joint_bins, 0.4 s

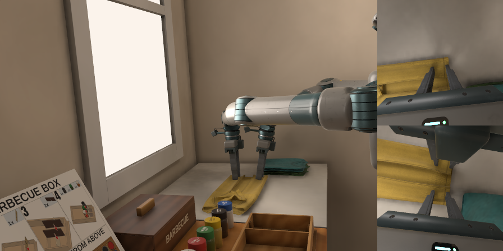R joints 92 28 -105 99 80 -68 51, 652 -91 802, 19 8 -98, 40 -92 0, 36. L joints 89 -5 -105 42 -78 80 69, 746 -48 801, -3 -1 -100, 40 -92 0, 36. Torso joints 621. Base. Camera -270 1264 1258, 69 -71 -13, -72 -69 -8

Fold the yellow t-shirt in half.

126 127 128 126 127 129 127 72 126 128 128 127 127 127 128 72 128 128 128 128
